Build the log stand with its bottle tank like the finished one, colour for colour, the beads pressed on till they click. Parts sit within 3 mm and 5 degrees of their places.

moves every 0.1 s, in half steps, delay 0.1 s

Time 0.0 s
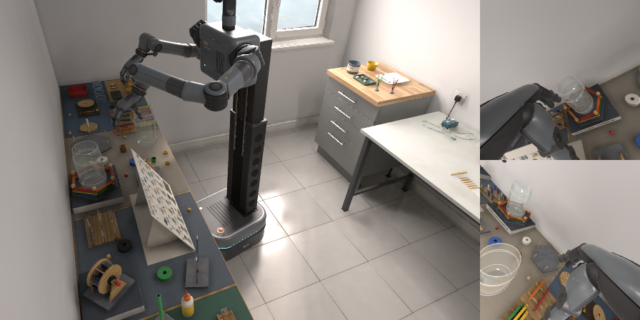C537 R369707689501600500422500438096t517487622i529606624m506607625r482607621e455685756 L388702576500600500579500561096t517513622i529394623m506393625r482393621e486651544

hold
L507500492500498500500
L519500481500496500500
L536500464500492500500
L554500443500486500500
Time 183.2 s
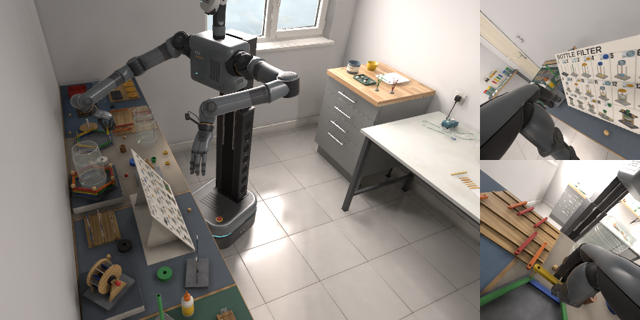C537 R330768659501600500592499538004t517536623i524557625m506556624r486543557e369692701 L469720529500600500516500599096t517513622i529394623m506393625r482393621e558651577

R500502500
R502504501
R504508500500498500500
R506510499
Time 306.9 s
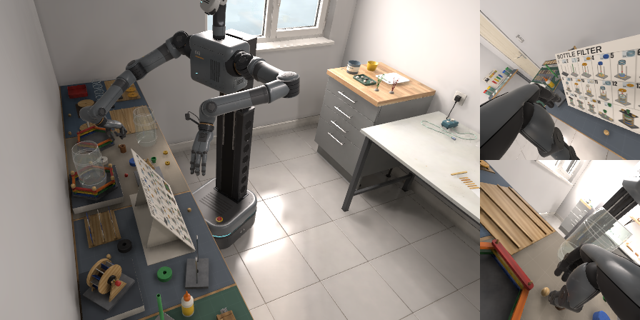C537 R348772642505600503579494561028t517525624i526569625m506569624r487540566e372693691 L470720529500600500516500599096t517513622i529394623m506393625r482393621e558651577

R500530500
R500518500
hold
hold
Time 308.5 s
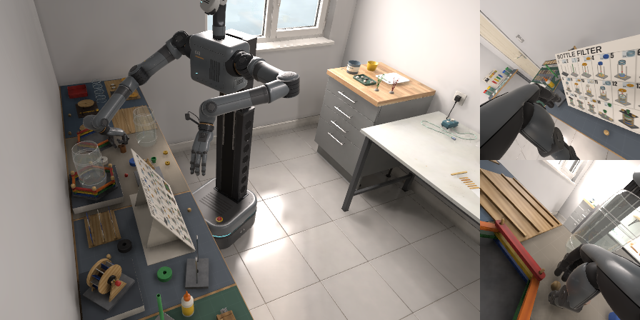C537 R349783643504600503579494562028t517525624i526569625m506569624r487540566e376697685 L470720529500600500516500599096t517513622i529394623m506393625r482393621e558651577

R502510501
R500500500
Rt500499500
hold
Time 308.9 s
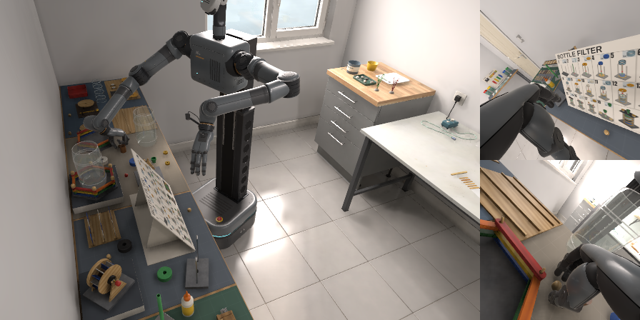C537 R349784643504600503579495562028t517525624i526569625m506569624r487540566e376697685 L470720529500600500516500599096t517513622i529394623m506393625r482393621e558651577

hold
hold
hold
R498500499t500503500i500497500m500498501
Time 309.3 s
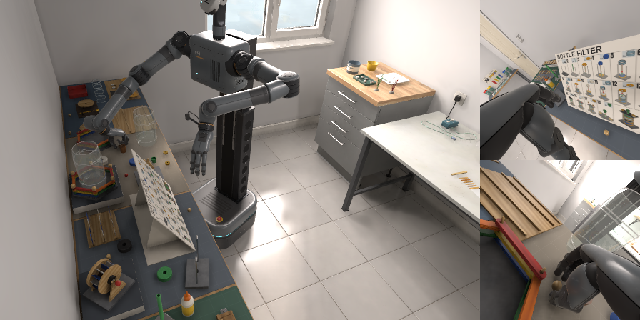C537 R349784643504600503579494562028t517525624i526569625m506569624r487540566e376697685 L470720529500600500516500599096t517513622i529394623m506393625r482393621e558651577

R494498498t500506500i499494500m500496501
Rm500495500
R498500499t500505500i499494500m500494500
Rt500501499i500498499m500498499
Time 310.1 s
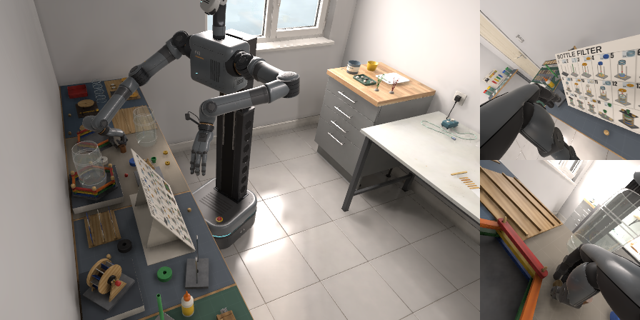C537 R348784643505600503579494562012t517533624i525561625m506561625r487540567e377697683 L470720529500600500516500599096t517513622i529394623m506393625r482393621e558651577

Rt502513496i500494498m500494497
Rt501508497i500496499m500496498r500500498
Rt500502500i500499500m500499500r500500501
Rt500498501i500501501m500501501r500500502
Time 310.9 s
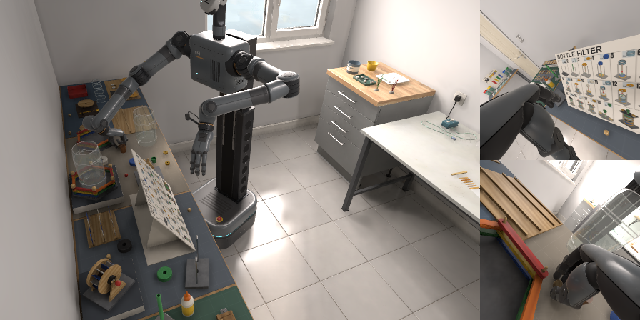C537 R348784643504600503579494562015t517531623i525562625m506563625r487540566e377697683 L470720529500600500516500599096t517513622i529394623m506393625r482393621e558651577

Rt500498500
hold
R500502500i500501500
R501506498
R501508498
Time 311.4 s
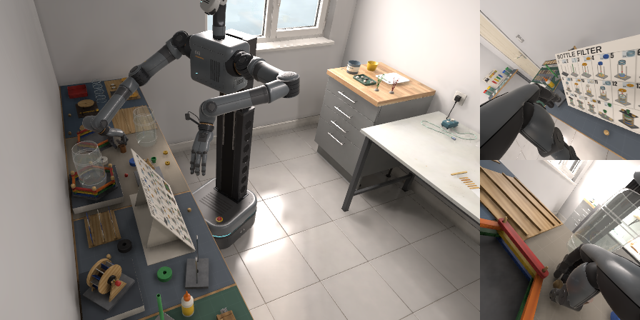C537 R348784643504600503579494562020t517529623i525565625m506565625r487540567e377697683 L470720529500600500516500599096t517513622i529394623m506393625r482393621e558651577

R500500500
hold
hold
hold
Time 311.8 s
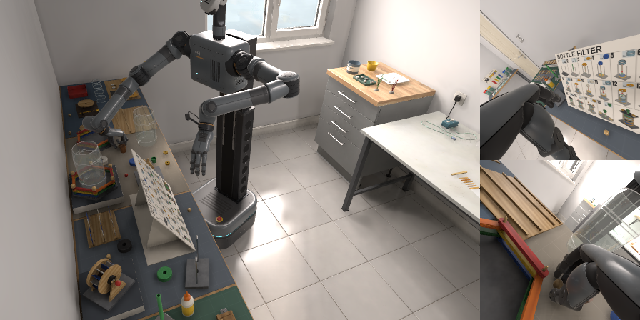C537 R348784643504600503579495562020t517529623i525565625m506565625r487540567e377697683 L470720529500600500516500599096t517513622i529394623m506393625r482393621e558651577

R502500501
hold
Rt500503500i500495500m500495500
Rt500504500m500494500
R501500503t500505500
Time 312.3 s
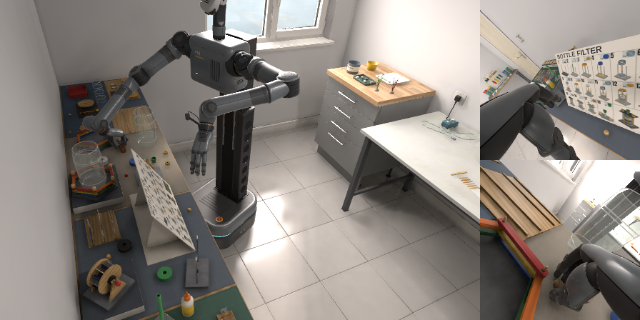C537 R348784643504600503579495562019t517529623i525564625m506564625r487540567e377697683 L470720529500600500516500599096t517513622i529394623m506393625r482393621e558651577

Rt500504499i500498499m500498499
Rt501509498i500495499m500496498r500500498
R500500500t501514496i499493498m500494497r500500497
Ri499493498r500500497
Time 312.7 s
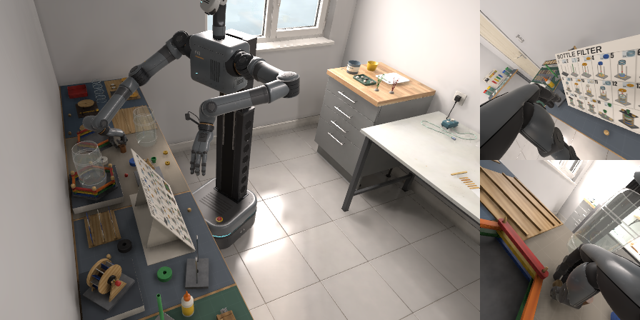C537 R348784643504600503579494562010t517533623i525560624m506560624r487540566e377697684 L470720529500600500516500599096t517513622i529394623m506393625r482393621e558651577

Rt501511497r500500497
Rt501508498i500495499m500496499r500500497
Rt501503499i500497499m500498499r500500497
Rt500502499i500498499r500500497
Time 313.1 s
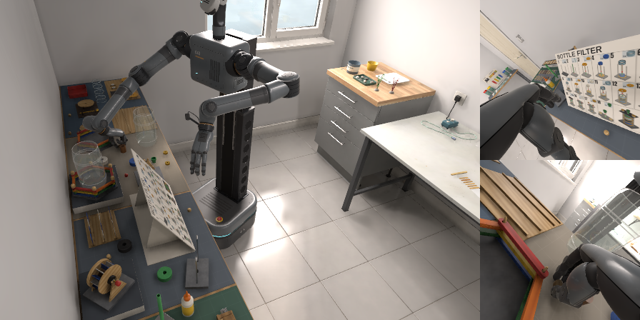C537 R348784643505600503579494562009t517534623i525559625m506559624r487540562e377697684 L470720529500600500516500599096t517513622i529394623m506393625r482393621e558651577

Rm500499499r500501499
Rm500499500
R500496500t501505499m500498500
R500482500t501506499i500497500
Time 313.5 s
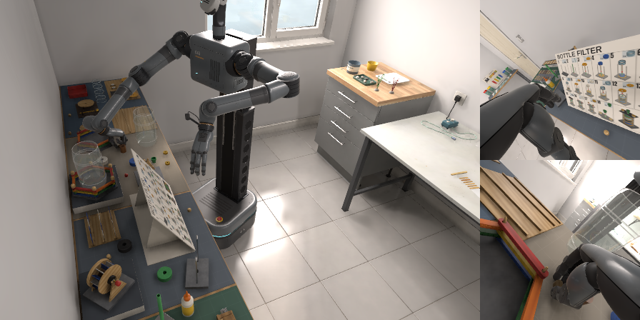C537 R348784643505600503579494562010t516533623i525559624m506560624r487541560e377697684 L470720529500600500516500599096t517513622i529394623m506393625r482393621e558651577

R500462500i500497499m500497499r500501499
R500436500
R499420502500504500500r500501499e465464547
R494426506500514500500t501506498r500500499e467458540
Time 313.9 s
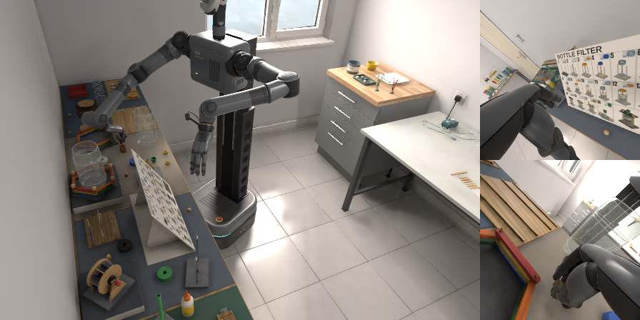C537 R348776643504600503579495562010t517533623i525559624m506559625r487542559e373695689 L470720529500600500516500599096t517513622i529394623m506393625r482393621e558651577

R487442509500526500500t501507498i500496499m500496498r500500498e473460530
R483464508501532498500t501508498e484468521
R482484510501534498500t501507498r500501499e492482516
R482494512498536499500t501505499i500497499m500498499e493492519
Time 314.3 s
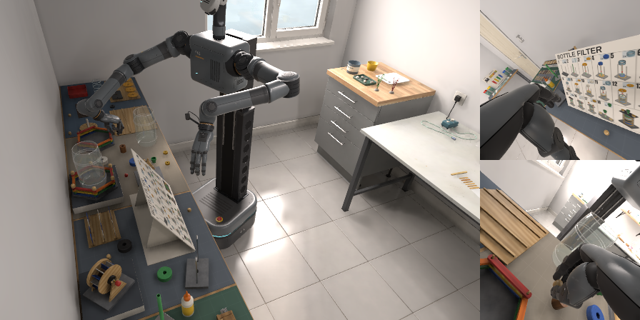C537 R346763644504600503588495548009t517534623i525559624m506559624r487542557e367687697 L470720529500600500516500599096t517513622i529394623m506393625r482393621e558651577

R481496511498536499500
R481498511500536500500r500500501
R482500512500536500500
R482500512500536500500
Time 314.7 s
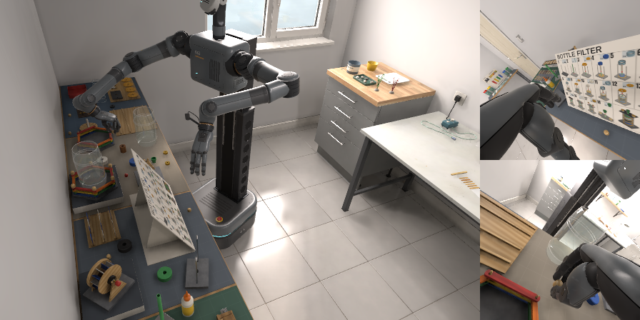C537 R342763646505600502597495523010t517533624i525559624m506559624r486543557e366686701 L470720529500600500516500599096t517513622i529394623m506393625r482393621e558651577

R482504510498534499500
R482508510498532499500
R486516510500528500500
R491522506500518500500
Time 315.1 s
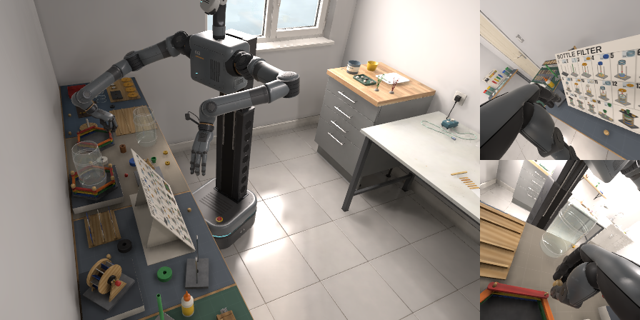C537 R338764649506600500600494497010t517533624i525559624m506559624r486543558e366686705 L470720529500600500516500599096t517513622i529394623m506393625r482393621e558651577

R495524504500510500500
hold
R500504500
hold
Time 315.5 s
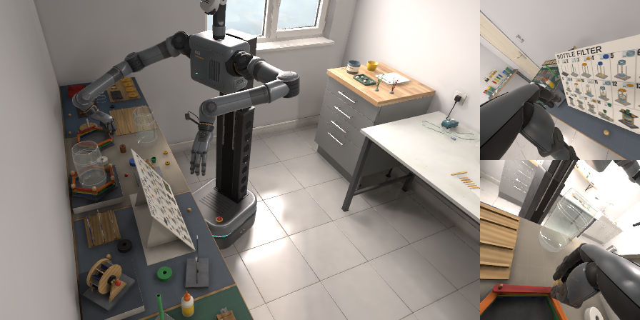C537 R337768650506600500599494487009t517533624i525559624m506559624r486543558e367688705 L470720529500600500516500599096t517513622i529394623m506393625r482393621e558651577

hold
R500500500
R499504497
R500508496
R500508496
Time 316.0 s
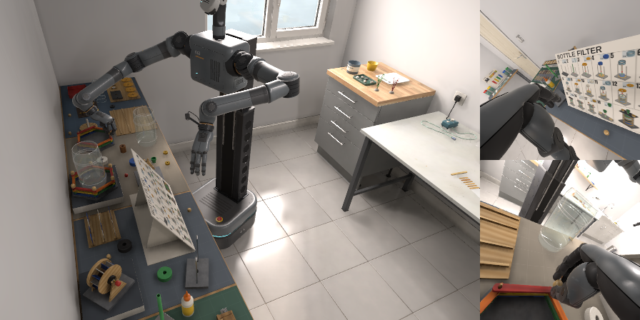C537 R336768649506600500599494487009t517533624i525559624m506559624r486543558e367688704 L470720529500600500516500599096t517513622i529394623m506393625r482393621e558650577

R501510498
R500510500
R499510502
R500510500
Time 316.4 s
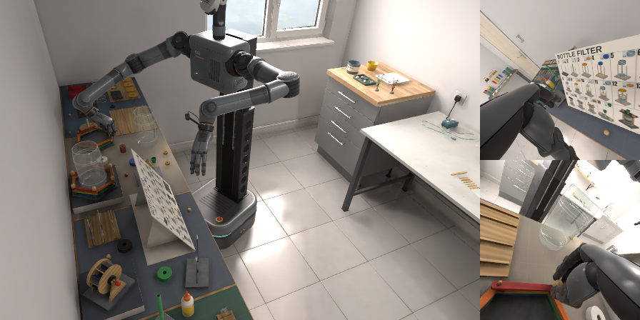C537 R336770649506600500599494487009t517533624i525559624m506559624r486543558e368689703 L470720529500600500516500599096t517513622i529394623m506393625r482393621e558650577

R500508500
R500500500t500506498m500498500r500499500
Rt500507498
Rr500500499
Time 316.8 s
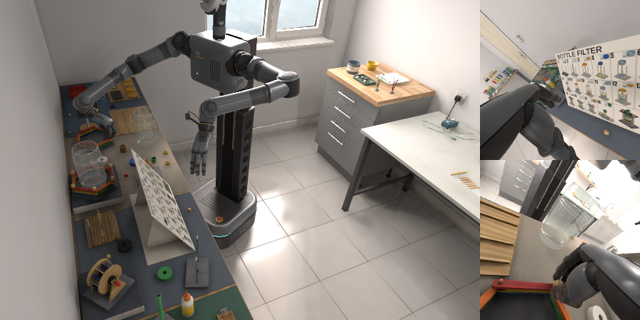C537 R337771649506600500599494487009t517533623i525559624m506559624r486543558e368689702 L470720529500600500516500599096t517513622i529394623m506393625r482393621e558650577

hold
Rm500497499
hold
Rt501506498
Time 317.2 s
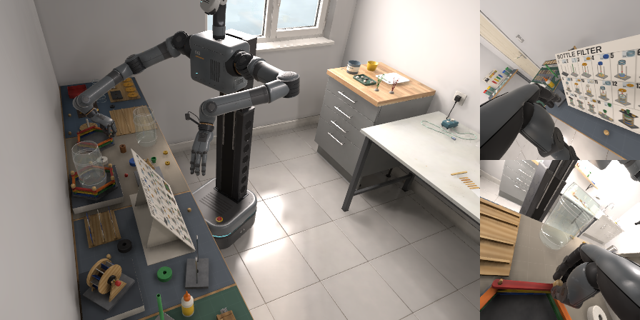C537 R336771649506600500599494487009t517534623i525559624m506559625r486543557e368689702 L470720529500600500516500599096t517513622i529394623m506393625r482393621e558651577

Rt500503500i500499500m500499500
Rt500499500i500501500m500501500
Rt500499500i500501500
Rt500498500i500502500m500502500
Rt500498500i500502500m500503500
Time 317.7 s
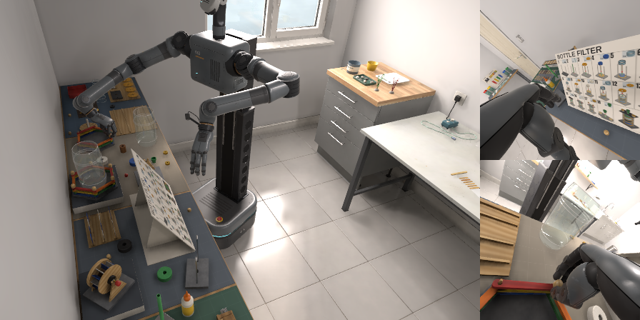C537 R336771649506600500599494487012t516532624i525560624m506560625r486543557e368689702 L470720529500600500516500599096t517513622i529394623m506393625r482393621e558651577

Rt500496500i500504500m500504500
Ri500504500m500505500r500499504
Ri500504500m500503500r500499505
Rr500499505
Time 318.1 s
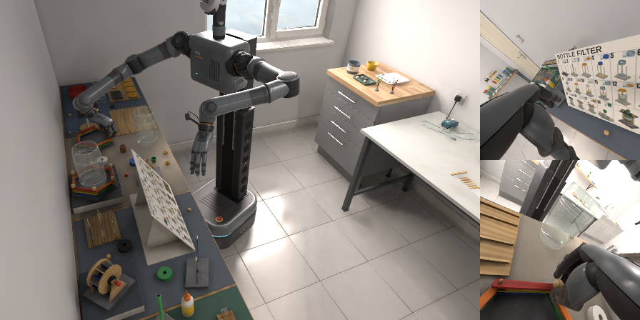C537 R336771649506600500599494487020t516528624i525564624m506565625r487542559e368689702 L470720529500600500516500599096t517513622i529394623m506393625r482393621e558651577

Rr500499505
Rr500499504
Rr500499503
hold
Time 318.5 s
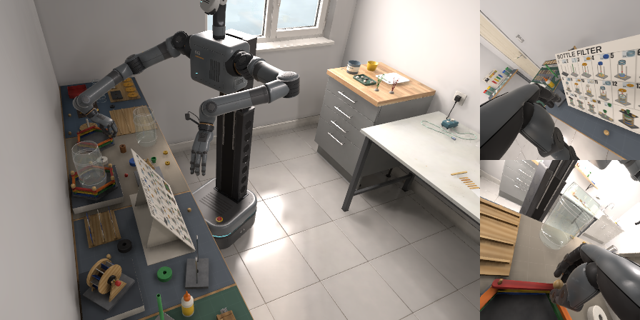C537 R336771649506600500599494487022t516528624i525566624m506566625r487540566e368689702 L470720529500600500516500599096t517513622i529394623m506393625r482393621e558651577

Rr500500501
hold
R502492501
R502484501
R502478501
R502478501
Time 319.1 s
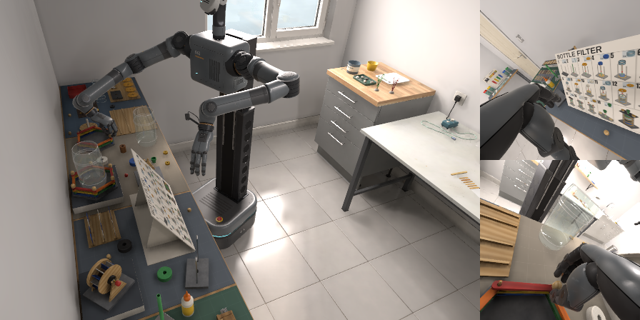C537 R337770649505600500599495487022t516528624i525566624m506566625r487540567e367689703 L470720529500600500516500599096t517513622i529394623m506393625r482393621e558650577

R502484501
hold
hold
Rt500501500m500498500
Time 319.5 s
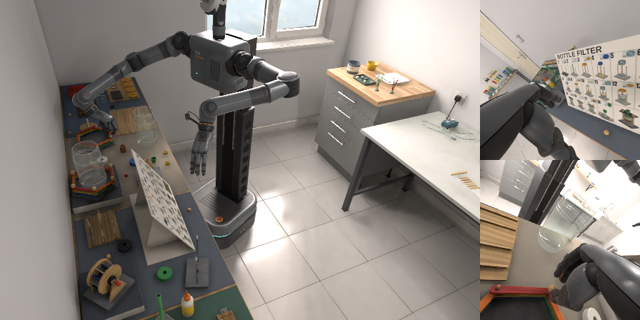C537 R337766649506600500599494487022t516528624i525566624m506566625r487540567e367687706 L470720529500600500516500599096t517513622i529394623m506393625r482393621e558651577

Rt500505500i500496500m500494500
hold
Rt500505500i500495500m500494499
Rt500504500i500495500m500494499
Rt500504500i500495500m500495500
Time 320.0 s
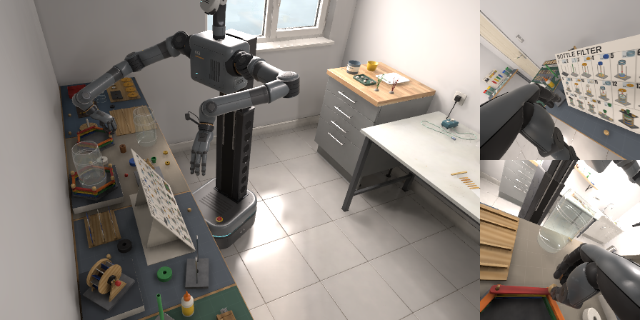C537 R337766649506600500599494487012t516533624i525562625m506560625r487540567e367687705 L470720529500600500516500599096t517513622i529394623m506393625r482393621e558651577

Rt500504500i500495500m500496500
Rt500505500i500495500m500495500
Rt500505500i500495500
R500502500t500505500i500495500
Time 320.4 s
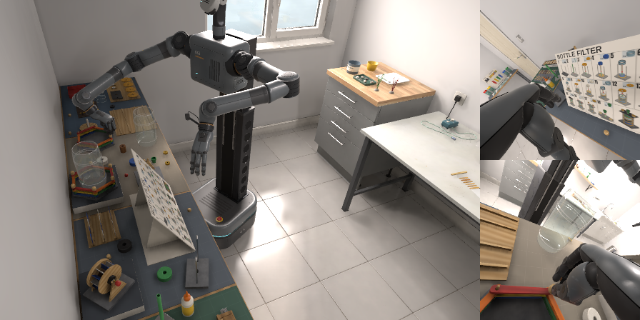C537 R337766649506600500599494487001t516538624i524556625m506554625r487540567e367687705 L470720529500600500516500599096t517513622i529394623m506393625r482393621e558651577

R500504500t501506498i500496499m500497499
R500508500t503519493i499490496m500491496r500500498
R500510500t502518493r500500497
R500510500t501510497i500494498m500496498r500500497
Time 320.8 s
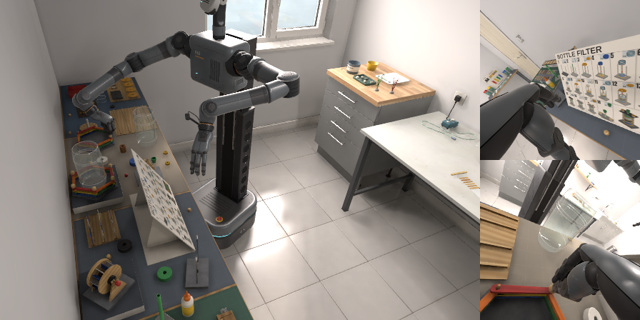C537 R337767649506600500599494487000t517542623i524552625m506550624r487540566e367688705 L470720529500600500516500599096t517513622i529394623m506393625r482393621e558651577

R500514500t502513495i499492497m500495498r500500497
R500518500t504525488i499486494m500490494r500500497
R499522502t504526487m500489494r500500497
R499526502t503521491i499488495m500491496r500500497
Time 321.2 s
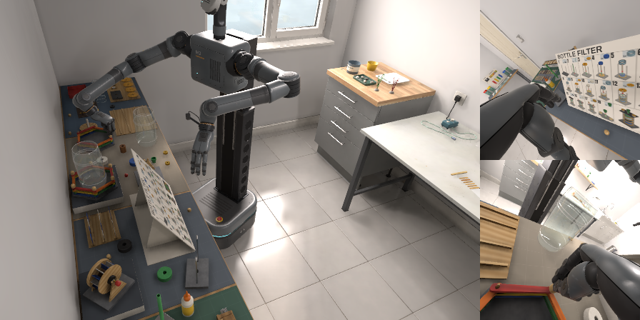C537 R337768649505600499599495487000t516543623i524552625m506548623r487540562e367688704 L470720530500600500516500599096t517513622i529394623m506393625r482393621e558650577

R498502499500500500500t502515494i499491496m500494497r500501498
R502502501t502509496i499493497m500496498r500501500
Rt501506498i500495498m500499499r500501501
Rt502508497i500494498m500498499r500500502
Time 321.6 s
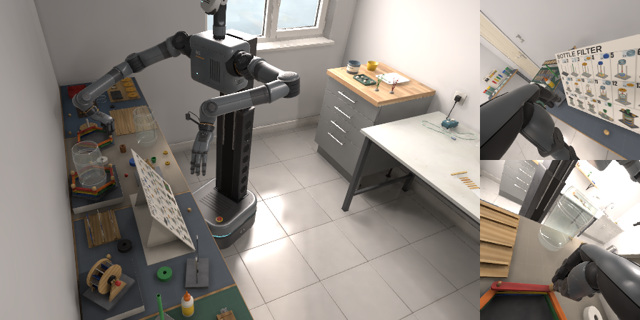C537 R336768649505600499599495487000t516544623i524552625m506548623r487541559e367688704 L470721529500600500516500599096t517513622i529394623m506393625r482393621e558651577

Rt502510496i499493497m500496498
Rt502511496i499492497
R502502501t502512496
R502490501t501507497i500497498m500500499r500500501
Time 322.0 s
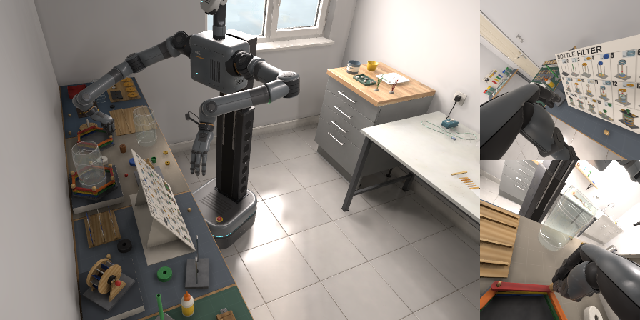C537 R337768649505600499599495487000t517543623i524552625m506549623r487541561e367688704 L470720529500600500516500599096t517513622i529394623m506393625r482393621e558651577

R502472501t501494500i501507500m500510501r500499503
R507442497500502500500t500483501i501513501m500518501r500499505
R513418491500508500500t500482501i501515500
R528430482500520500500m500511501
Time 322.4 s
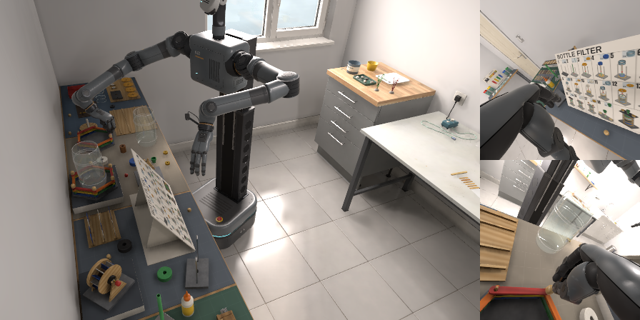C537 R337762648505600499599495487005t517538623i525559625m506558624r487540564e366686708 L469720529500600500516500599096t517513622i529394623m506393625r482393621e558651577

R546458473501530498500t500494500r500500501
R555482466499536497500m500502500e502488544
R557494463498538499500
R556500465498536499500
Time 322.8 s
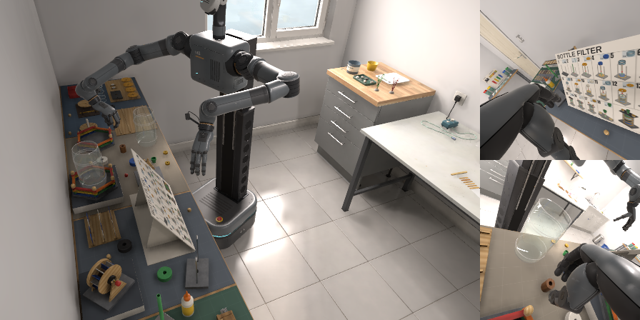C537 R346751643505600499594495467028t517525623i526569624m506569625r487540567e366682719 L470720529500600500516500599096t517513622i529394623m506393625r482393621e558650577

R556500465498536499500
R556500465500538500500
R556500465500538500500
R555502466498536499500
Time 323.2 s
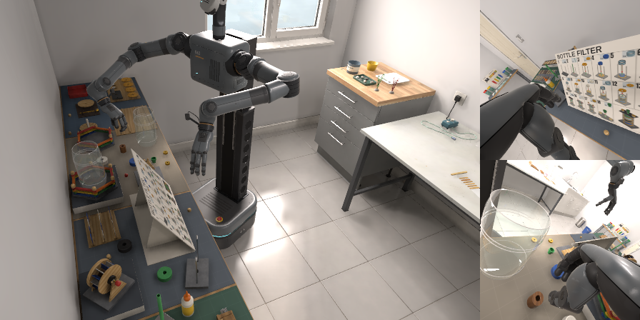C537 R358751635504600498581495442028t517524624i526569624m506569625r487540567e367681726 L470720529500600500516500599096t517513622i529394623m506393625r482393621e558650577

R552502467498534499500e502490518
R542500475500528500500e501490513
R528498482499518502500
R514500493498510499500
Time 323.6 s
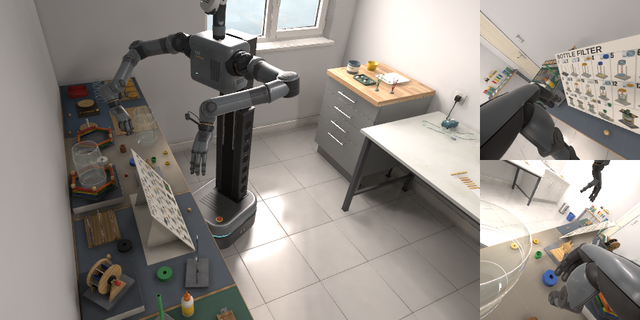C537 R369751629503600497565496424028t517524624i526569624m506569625r487540567e368679730 L470720529500600500516500599096t517513622i529394623m506393625r482393621e558650577

R504502498
R500500500500500500500
hold
hold
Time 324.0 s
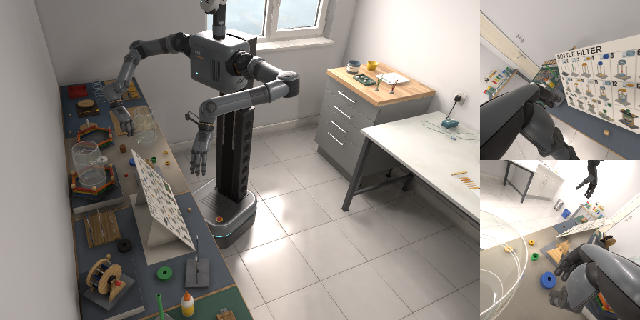C537 R371751628503600496561495421028t517524624i526569624m506569625r487540567e368680730 L470720529500600500516500599096t517513622i529394623m506393625r482393621e558650577

B500500505
B500500516
B500500531
R502500497 L504500498 B500500545
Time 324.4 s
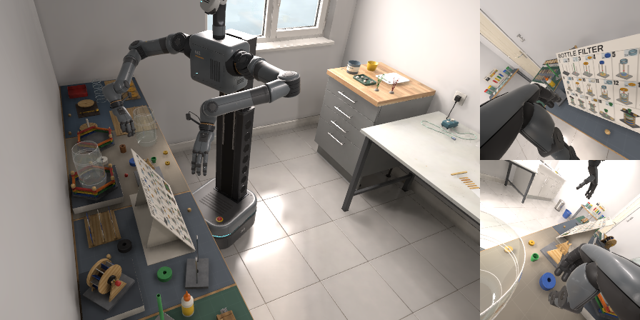C537 R372751626503600497563495422028t517524624i526569624m506569625r487540567e367680728 L472720529500600500514500599096t517513622i529394623m506393625r482393621e560650578

B500500556
L506502499 B500500563
B500500569
R501500501 L501498501 B500500574
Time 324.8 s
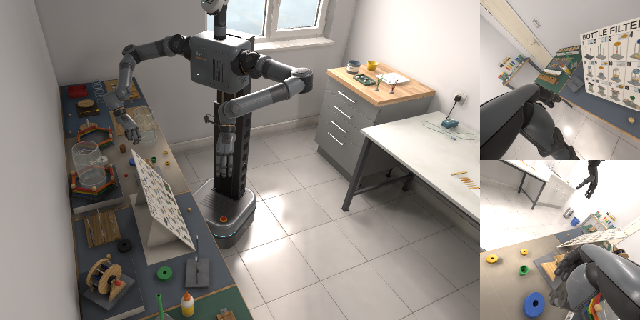C537 R384751608504600497574495433028t517524624i526569624m506569625r487540567e363680708 L498720528500600500499500600096t517513622i529394623m506393625r482393621e577650590

L501498501 B500500576
B500500575
B500500572
B500500566
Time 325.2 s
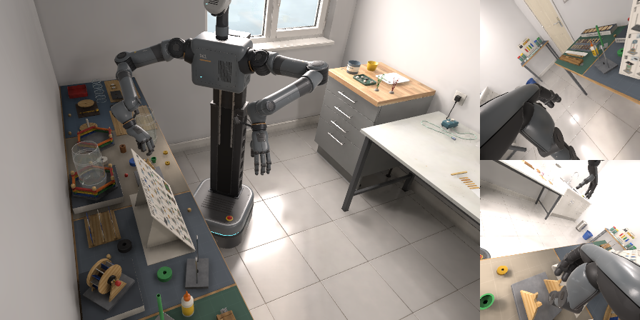C537 R405752586504600498587495451028t517524624i526569624m506569625r487540567e361680680 L533720534500600500477500597096t517513622i529394623m506393625r482393621e597650612

B500500558
B500500547
L496498500 B500500536
B500500523
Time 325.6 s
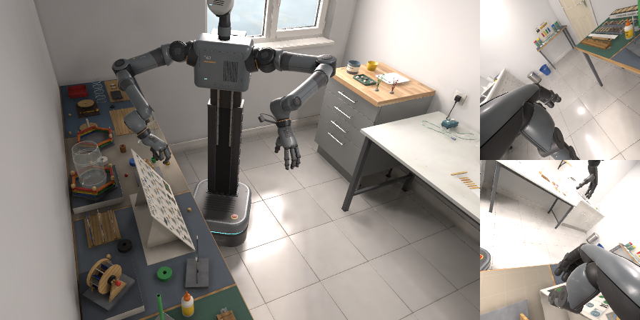C537 R425751573504600499594496468028t517524624i526569624m506569625r487540567e365680657 L561720545500600500459500591096t517513622i529394623m506393625r482393621e609650633

R496500500 B500500510
L495500498
R496500501 L496500500
hold
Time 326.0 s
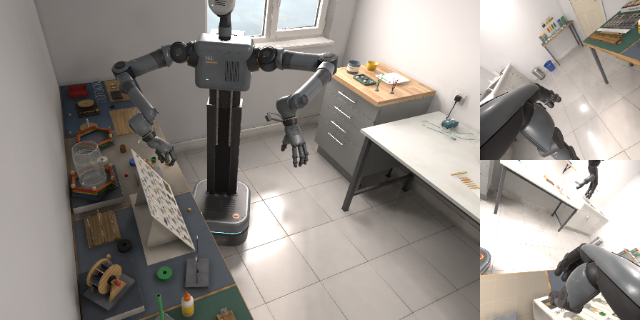C537 R429751570504600499596496472028t517524624i526569624m506569625r487540567e367680651 L567720548500600500455500590096t517513622i529394623m506393625r482393621e611650638

hold
hold
R510500487500506500500
R521500472500512500500
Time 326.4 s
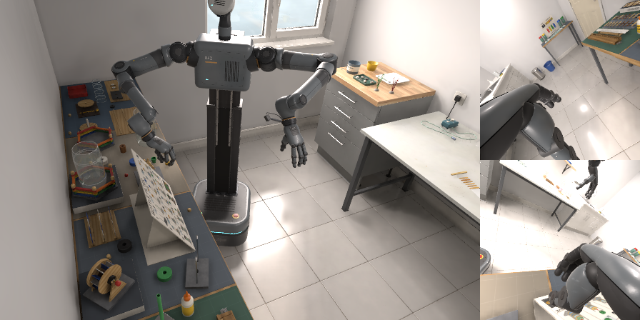C537 R429751570505600499596495471028t517524624i526569624m506569625r487540567e366680652 L566720548500600500456500590096t517513622i529394623m506393625r482393621e611650637

R536500449500520500500
R550500431500528500500
R561498420497534499500
R564498417497536499500
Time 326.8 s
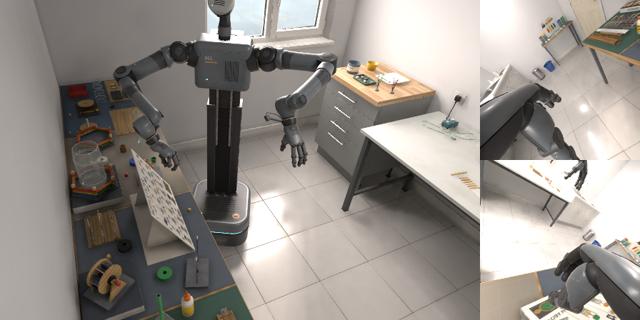C537 R436752560504600499591496458028t517524624i526569624m506569625r487540567e371684645 L566720548500600500456500590096t517513622i529394623m506393625r482393621e611650637

R562498417497536499500
R562500417498536501500
R562502417498534501500
R557506421497532499500
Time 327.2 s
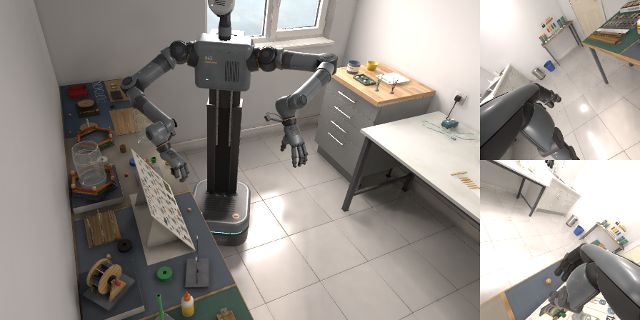C537 R450752542504600498576495436028t517524624i526569624m506569625r487540567e382692632 L566720548500600500456500590096t517513622i529394623m506393625r482393621e611650638

R545524439497526499500
R531542460498520501500
R515552479
R503552492
